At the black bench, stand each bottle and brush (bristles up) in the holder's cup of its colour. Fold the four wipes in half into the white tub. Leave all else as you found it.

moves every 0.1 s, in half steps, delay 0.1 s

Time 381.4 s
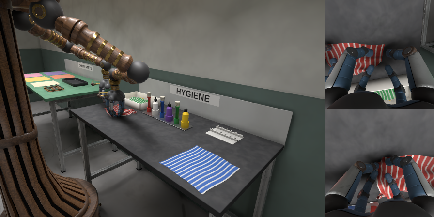C519 R424625578499600500529500596032t500484680i536500679m500536679r481500680e474535489 L399615624501600500404501529056t500538679i538500679m500462679r462500679e310515670

Rt500500499r507500499
Rr506500499
Rr506500500
Rr506500500
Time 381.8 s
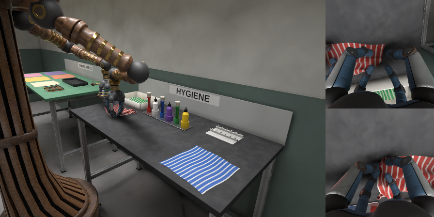C519 R424625578499600500529500596030t500485679i535499679m500535679r489500679e474535489 L399615624501600500404501529056t500538679i538500679m500462679r462500679e310515670

Rr507500501
Rr507501500
Rt500512493i484500493m500484493r517501488
Rt500523485i469500483m500468483r531501473
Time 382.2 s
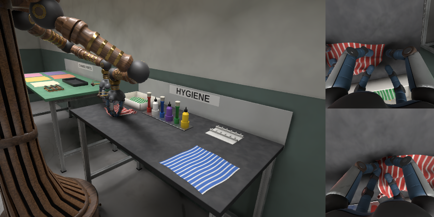C519 R424624578500600500529500596032t500484680i534500679m500535679r494499681e474535489 L399615624501600500404500529056t500538679i538500679m500462679r462500679e310515670

Rt500530479i461500475m500460475r540499461
Rt500525482i475500483m499470480r533496468
Rt500524483i478501485
R497500499
